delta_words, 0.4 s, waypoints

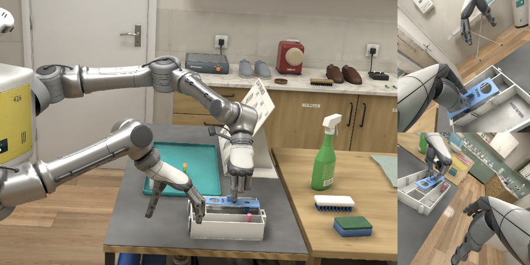R -24 626 1168, 2 100 0, 100 -2 -4, 104, tips 9 -10 133, 25 112 135, 7 113 135, -11 113 131. L 142 662 1352, 0 100 -6, -3 6 100, 0, tips 17 -39 134, 18 -59 135, 7 -48 68, -11 -47 60. Base. Camera 760, 2 33 94, 100 -6 0

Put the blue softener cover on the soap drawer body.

R right 0t500500500i500500500r500500500 L right 2 down 2 tipaway 1 ccw 2t501492497i501508497m500500500r500500500 B500500500
